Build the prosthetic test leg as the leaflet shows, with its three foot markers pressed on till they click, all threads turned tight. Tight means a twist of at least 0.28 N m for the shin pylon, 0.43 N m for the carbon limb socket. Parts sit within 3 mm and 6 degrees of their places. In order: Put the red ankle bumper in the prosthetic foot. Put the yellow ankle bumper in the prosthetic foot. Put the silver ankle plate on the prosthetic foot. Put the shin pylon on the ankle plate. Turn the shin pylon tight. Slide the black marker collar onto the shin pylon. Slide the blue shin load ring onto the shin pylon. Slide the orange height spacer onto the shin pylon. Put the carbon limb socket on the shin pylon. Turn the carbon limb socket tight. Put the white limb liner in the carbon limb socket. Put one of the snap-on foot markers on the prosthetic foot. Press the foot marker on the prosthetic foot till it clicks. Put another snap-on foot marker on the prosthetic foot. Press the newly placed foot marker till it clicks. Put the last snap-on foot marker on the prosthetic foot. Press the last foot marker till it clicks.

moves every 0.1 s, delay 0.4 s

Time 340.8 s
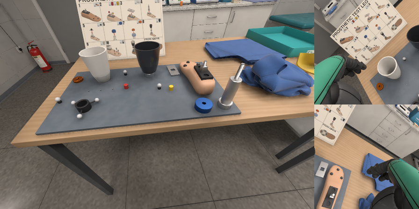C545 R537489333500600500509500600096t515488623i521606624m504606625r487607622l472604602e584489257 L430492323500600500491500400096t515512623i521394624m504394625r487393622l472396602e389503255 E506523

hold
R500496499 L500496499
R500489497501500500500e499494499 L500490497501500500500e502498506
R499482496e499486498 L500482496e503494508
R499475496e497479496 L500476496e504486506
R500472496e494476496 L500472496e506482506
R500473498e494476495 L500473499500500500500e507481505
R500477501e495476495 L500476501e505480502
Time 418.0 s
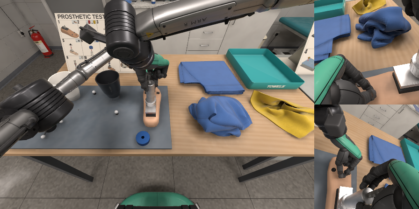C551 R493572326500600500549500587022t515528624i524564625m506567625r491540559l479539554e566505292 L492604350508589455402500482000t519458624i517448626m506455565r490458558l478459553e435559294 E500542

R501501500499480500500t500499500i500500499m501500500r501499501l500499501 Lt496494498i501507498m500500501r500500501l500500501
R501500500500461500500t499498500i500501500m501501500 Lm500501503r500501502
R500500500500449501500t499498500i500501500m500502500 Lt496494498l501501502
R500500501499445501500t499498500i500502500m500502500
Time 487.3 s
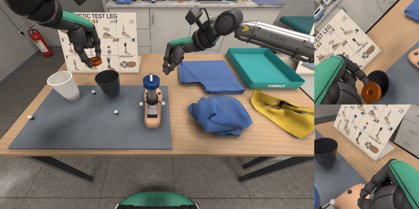C551 R508572346460589477450500587000t515538625i517551625m506544574r490540566l478539559e604536280 L454553335499600500484500401021t515478624i515430625m507455563r490457556l478458551e385542266 E500542

Rm500500497r500500497l501500497 L551493487e538491527
Rm500500497r500501498l500501498 L547500488e534488521
Ri501495499m500500497 L534507491e519487511
Ri501496499r499501499l500501499 L516515495
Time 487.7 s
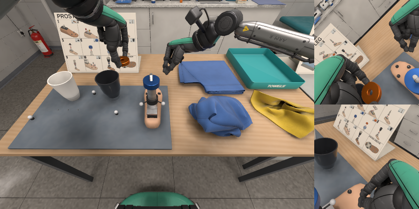C551 R508572346460589477450500587000t515540625i517551625m506544572r490540564l479539558e604536280 L477549329499600500484500401021t515478624i515430625m507455563r490457556l478458551e399541281 E500542

Rr499501499 L504515498
L499509499
hold
L500499500500500499500
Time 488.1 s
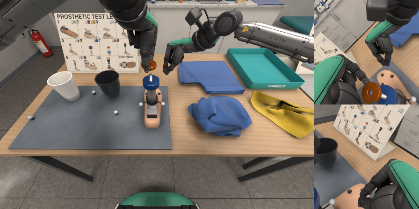C551 R508572346459589477450499587000t515540625i517551625m506544569r491541562l479540556e603536280 L494551325499600500484500401021t515478624i515430625m507455563r490457556l478458551e412535290 E500542

hold
Ri500497499 L500501500
L499503501
L499504501
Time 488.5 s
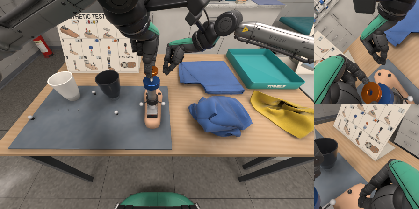C551 R508572346460589477450500587000t515539625i517550625m506544568r490541561l479540555e604536280 L495554325499600500484500401021t515478624i515430625m507455563r490457556l478458551e412537290 E500542

Rt501504498 L499504500
L500504500t502489498
Rt500504498i501498499 L500504500
L500505500
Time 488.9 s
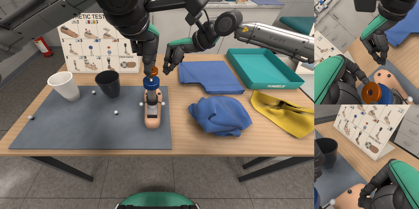C551 R508572346460589477450499587000t515539625i517550625m506544568r490541561l479540555e604536280 L495555326500600500484500401021t515478624i515430625m507455563r490457556l478458551e412537290 E500542

L500505500
L500504500
L500504499
L500504499
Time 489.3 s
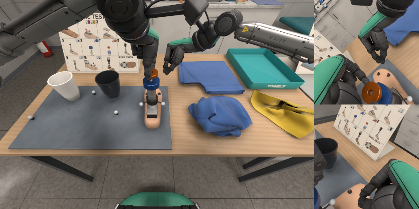C551 R508572346460589477450499587000t515538624i517549625m506544568r490541561l479540555e604536280 L494557326500600500484500401021t516479624i515430625m507455563r490457556l478458551e411539290 E500542

Ri500501500 L500504500
L500505500
Rt500505498 L500505500
L500503500t500494499i500506499
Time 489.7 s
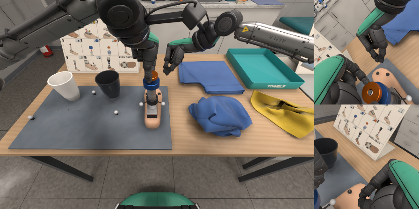C551 R508572346460589477450499587000t515538624i518548625m506544568r490541561l479540555e604536280 L494559326500600500484500401021t516479624i515430625m507455563r490457556l478458551e411540289 E500542

Lt500499500i500501500
Lt500501500i500499500
Lt500502500i500498500
Rt500504499 Lt500502500i500498500
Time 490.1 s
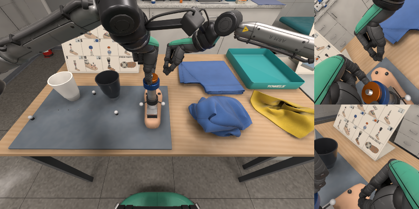C551 R508572346460589477450500587000t515537624i518548625m506544568r490541561l479540555e604536280 L495561326500600500484500401021t516479624i515430625m507455563r490457556l478458551e410541289 E500542

Lt500503500i500498500
Lt500507500i501492500m500501504r500502504l501502502
L500500499i500492500m500501506r500501503l500501503
Ri500502500 Lt499504500m500500506r500502507l501502506
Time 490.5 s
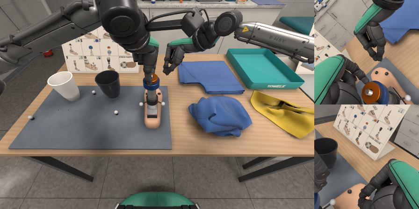C551 R508572346460589477450499587000t515537624i518548625m506544568r490541561l479540555e604536280 L494561326500600500484500401024t516481624i515428625m507455563r490457556l478458551e410541289 E500542

L500500500499500500500m500500506r500501505l500500504
Ri500502500 Lm500500506r500500504l500500502
Rt500504498i500502500 Lr500500502l500500502
Ri500502500 Lr500500502
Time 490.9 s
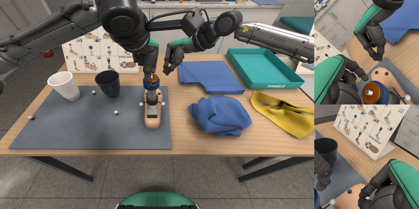C551 R508572346460589477450500587000t515537624i518548625m506544568r490541561l479540555e604536280 L495561326500600500484500401034t516487624i515420625m507456567r490458559l478459553e410541289 E500542

Ri500502500
Ri500502500 Lr500500501l500500501
Ri500502500
Ri500502500
Ri500502500 L499495499l501501501
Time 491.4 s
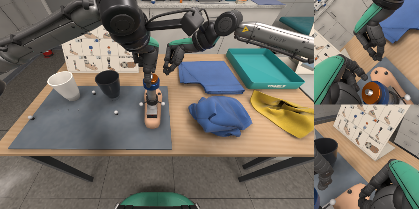C551 R508572346460589477450499587000t515537623i518548625m506544568r490541561l479540555e604536280 L495561326500600499484499401035t515488624i515419625m507456574r490459565l478460558e410541289 E500542

Ri500502500 L499488499
Ri500502500 L500483500
Ri500502500 L501482500
Ri500502500 L500487500
Ri500502500 L500494500
Ri500502500
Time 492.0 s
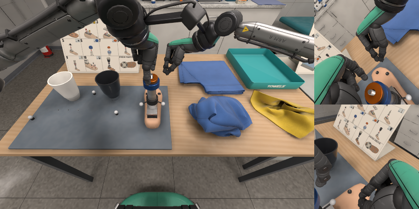C551 R508572346460589477450500587000t515537623i518548625m506544568r490541561l479540555e604536280 L494558325500600500484500401035t515488624i515419625m507456574r490459566l479461560e411540289 E500542

Ri500502500
Ri500502500
Ri500502500 Lt500501500i500497500m499500501
Ri500502500 Lt500513501i501484498m499496513r500500503l500500501
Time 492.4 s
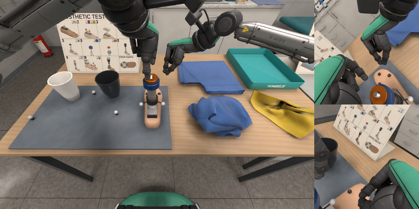C551 R508572346460589477450500587000t515537623i518548625m506544568r490541561l479540555e604536280 L494554326500600499484499401035t515488624i515419625m507456574r490459566l479461560e412538290 E500542

Ri500502500 Lt500530496i503471493m498473535r498491529l500500515
Ri500502500 Lt498538488i505463486m498436537r496456548l497480540
Ri500502500 Lt499533483i505469485m499423518r495422536l492438538
Ri500502500 Lt500520485i503481488m500446499r498428511l490417506
Ri500502500 Lm500476494r502454490l491438483
Ri500502500 Lt501503497m500490496r502482491l499477485
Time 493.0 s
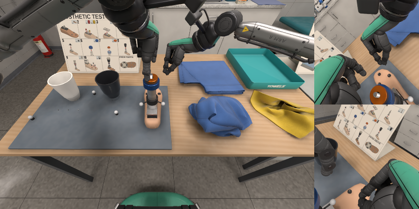C551 R508572346460589477450499587000t515537623i518548625m506544568r490541561l479540555e604536280 L494554326500600499484499401060t515502625i516402623m505450592r490460575l479462564e412538290 E500542

Ri500502500 Lr501491495l501493493
Ri500502500 L496501502t501495505i500505505m500505504r501505505l504505505
Ri500502500 L489505506500499500500t500489509i500511510m500512510r500511509l503508508
Ri500502500 L480509512500498500500t500488509i500511510m500512510r500512509l502509509
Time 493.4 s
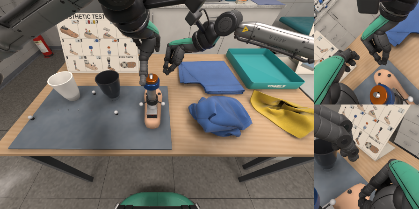C551 R508572346460589477450499587000t515537623i518548625m506544568r490541561l479540555e604536280 L494554326500600499484499401096t514536607i521371607m504375611r486378610l469382592e412538290 E500542

Ri500502500 L471513518501497500500t500490506i500512508m500510507r500507505l500503503e477505486
Ri500502500 L465516521501496500500t500494504r500504503l500504503
Ri500502500 L462517522500496500500t500496502r500503503
Ri500502500 L461518523500496500500t500499501i501500500
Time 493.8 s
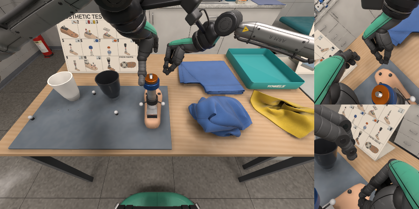C551 R508572346459589477450499587000t515537623i519548625m506544568r490541561l479540555e604536280 L492555327500600499485499401096t515531611i521375612m504377614r488377611l471382592e410538289 E500542

L461518524500496500500t500504497i500503502m500502501
L461518524501495500500t500505497i500500501m500500501r500501500
L462518523501495501500t500498501i500499500m500499500
L463517522500496501500t500495502i500501500m500501500e486502485
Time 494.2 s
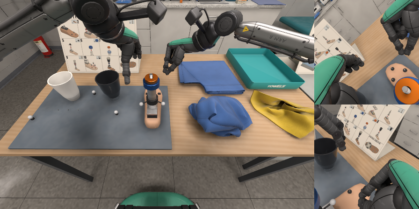C551 R508572346459589477450499587000t515537623i519548625m506544568r490541561l479540555e604536280 L478561335500600500490500401096t515521618i521387620m504386621r487385617l472391599e400541282 E500542

L465516521500497500500t500499500i500500499m500500499e488500487
L470513518501497500500t500499500i500501500
L479510513501497500500t500498501i500502501m500501500
L488505508t500493503i500504502m500503501
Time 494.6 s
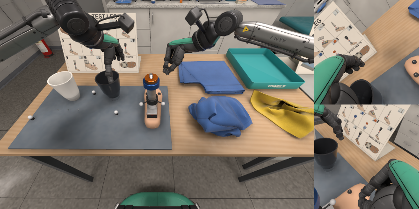C551 R508572346459589477450499587000t515537623i519548625m506544568r490541561l479540555e604536280 L461569345499600500496500400096t515523617i521387621m504387622r487386618l473392600e392545275 E500542

L495502503t500492503i500505502
Lt500502500i500497499m500498500l499498499
hold
Lt500505498l499498498
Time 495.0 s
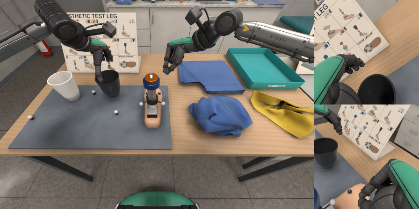C551 R508572346460589477450499587000t515537623i519548625m506544568r490541561l479540555e604536280 L448575353499600500501500400096t515519619i521388620m504387621r487386618l473392600e389545270 E500542

L500503500
L500511499l500498498
L500517499
L501519499
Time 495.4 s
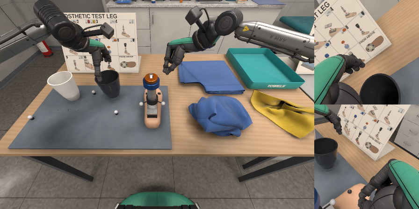C551 R508572346460589477450499587000t515537623i519548625m506544568r490541561l479540555e604536280 L447576354499600500501500400096t515517620i521388621m504387622r487386618l472391599e388545270 E500542

L500518500l499497498
L500516500
L500511500l499497498
L500505499l500499499
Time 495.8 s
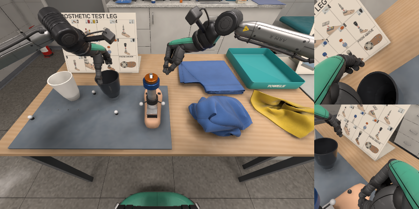C551 R508572346460589477450499587000t515537623i519548625m506544568r490541561l479540555e604536280 L447580354499600500501500400096t515519619i521387620m504386622r487386618l473392600e388547269 E500542

hold
hold
Lt500496503i500506504m500506503r500505503l500504503
Ll500505504
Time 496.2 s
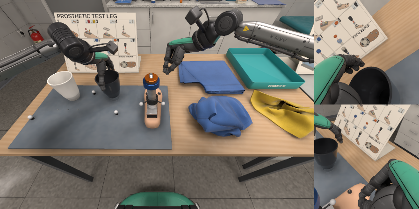C551 R508572346460589477450500587000t515537623i519548625m506544568r490541561l479540555e604536280 L447587354499600500501500400096t515519619i521387620m504386622r487386618l472389598e388549268 E500542

Lt500495503i500507503m500506503r500505503
Lt500493502i500505502m500505501r500505502l500505503
Lt500493502m500505500r500506501l500505503
Li500502501m500505500r500505500
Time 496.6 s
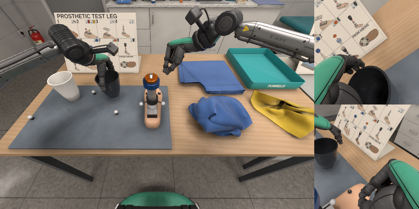C551 R508572346460589477450499587000t515537623i519548625m506544568r490541561l479540555e604536280 L447587354499600500501500400096t515518621i521390622m504389623r488389619l472391599e388549268 E500542

L500500500t500499500i500497499m500506500r500504500l500501501
Lt500503499m500506500r500505500
Lt500505499m500506501r500505500l500501501
Lt500501500i500501500m500501500l500504502
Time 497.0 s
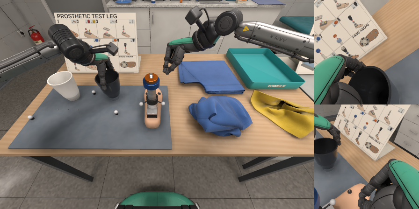C551 R508572346460589477450499587000t515537623i519548625m506544568r490541561l479540555e604536280 L447587354499600501501501400096t515510623i521395624m504396625r488396622l472397603e388549268 E500542

Lt500484503i500506502m500502500l500504502
Lt500474504i500510503m500504500
Lt501469503i500512503m500506500
Lt501473502i500513503m500507500
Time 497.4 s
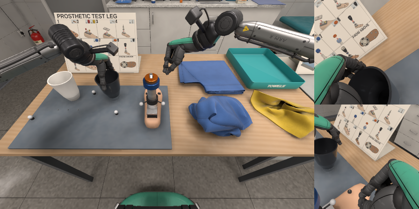C551 R508572346460589477450500587000t515537623i519548625m506544568r490541561l479540555e604536280 L447587354499600501501501400096t515513623i521393624m504403625r488402622l472399604e388549268 E500542

hold
Lm500508500
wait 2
R502509499500501500500 L501489499
R504521499e504505496 L502478498
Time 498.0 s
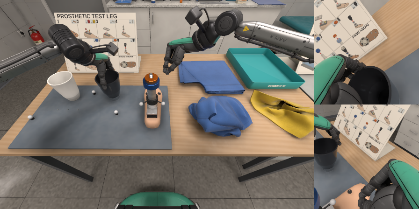C551 R508572346460589477450500587000t515537623i519548625m506544568r490541561l479540555e604536280 L447587354499600501501501400092t515507624i521395624m504403625r488403622l472402606e388549268 E500542

R507534499500502501500e505509495 L507468496500499500500
R509543499500503501500 L513463493
R508550498500503500500 L520459488500498500500
R501546499500503500500 L524456485500497501500e512484516
R482522500500500500500 L526456484500497501500e515482518
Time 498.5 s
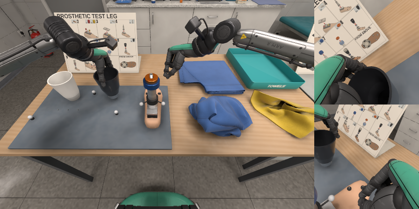C551 R509578346459588478451499587000t515537623i519548625m506544568r490541561l479540555e605537280 L448581353499600500501500400092t515507624i521395625m504403625r488403622l472402606e388548269 E500542

R465498502500497500500 L527455484500497500500e517482519
R463495502501497499500 L526455484e519481519
R471505502501498500500 L526456484499498500500
R484513501500498500500 L527455484500497500500
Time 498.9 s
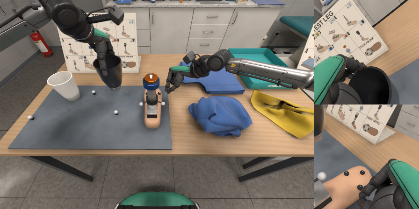C551 R510597346458588479455500589000t515537623i519548625m506544568r490541561l479540555e605544278 L456564348499600501505501400092t515507624i521396625m504403625r488403622l472402606e391543274 E500542

R495517500500499500500 L528455484500497500500e522465513
R500513500 L527455484500497500500i498513503e519453506
R501508499e499502500 L527456482500497500500e519448501
R500503499i499501500e500501500 L531463480500497500500e522450497
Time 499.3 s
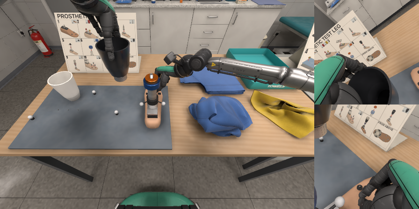C551 R496598347459588477450499587000t515537623i519548625m506544568r490541561l479540555e597545285 L468545341500600500509500400092t515507624i521396625m504403625r488403622l472402606e400535282 E500542

Rt500504499 L535471478500498500500e525453495
Rt501510497i501496497 L535488479500498500500e522463494
Rt502516494i503490494m500500498r500501498l500500498 L531505481500498500500e518473494
Rt501513495i502491495m500500497r500501497 L519515488e509484495
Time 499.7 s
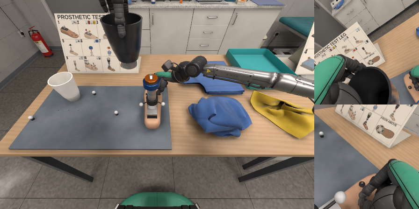C551 R495603347459588477450499587000t515537623i519549625m506544568r490541561l479540555e594547286 L480527334500600501513501401092t515507624i520396625m504403625r488403622l472402606e408517286 E500542

Rt499502499i497501500m500500497l500501498 L507517495e501496498
Rt500498500i494503501m500501498r500501498l500501498 L500510498e498501500
Rt501494502i496506502m500500509r500498508l501498506 L499504499e499501500
Rt501495501r500498508
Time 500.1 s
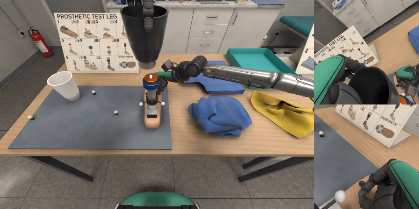C551 R495603347459588477450499587000t515541622i523548624m506544567r490542560l478540554e594547286 L494524326499600501516501401092t515507624i520396625m504404625r488403622l472402606e418500283 E500542

Rt501496502i500502501
Rt501497501i500499500m500500502l500500502
Rt501498501
Rt501499501i500498499
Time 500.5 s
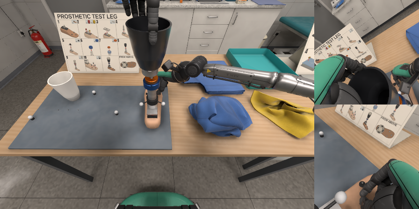C551 R495603347459588477450499587000t513539623i518553626m506544570r490540562l479539556e595547286 L495528325500600501516501401092t515507624i520396625m504404625r488403622l472402606e418500283 E500542

Rt501500501 L500498499500499500500
Ri499499500
Rt500501501i499499500 L500499500500500500500
Rt501502501
Rt501502501
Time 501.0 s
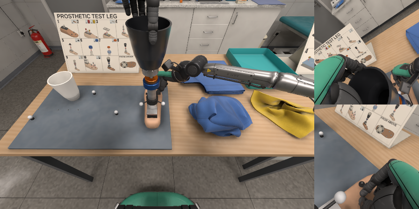C551 R496602347459588477450499587000t514539623i518553626m506544574r490540566l479539560e595547286 L495528325500600501516501401092t515507624i520396625m504404625r488403622l472402606e418500283 E500542

R500503500t501502499i500496499
R500506500t502509496i502488496m500500498r500500498l500501498
R499507499t502515494i503482493m500500497r500500497l501500497
R499508499t502517493i504482492m500500497r500500497l501500497
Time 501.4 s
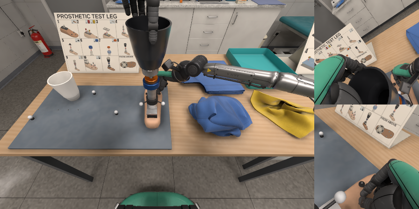C551 R496602347459588477450499587000t514540624i517553626m506544574r490540566l479539560e595547286 L495528325500600501517501401092t515507624i520396625m504404625r488403622l472402606e418500283 E500542

Rt501516494m500500497r500500497l501501497 Lt500475503i500513504m500507501
Rt501515494i502484493m500500497r500500497l501501498
R499508500t501511496i503488495m500500497r500500497l500500498
Rt501514494i503485493m500500497r500500497l500500498
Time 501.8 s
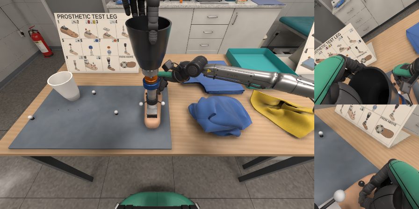C551 R496603347459588477450499587000t515541624i519550625m506544572r490540564l479539557e594548286 L495528325500600501517501401092t515507624i520396625m504404625r488403622l472402606e418500283 E500542

Rt501513493i503485493m500500497l500500498 Lt500477502m500510500
R498508499m500500497r500501497l500501498 L499500501
R499509499t501512494i504486494m500500497l500501498 L499502501
R499510499i504487494m500500497 L499504501500500501500
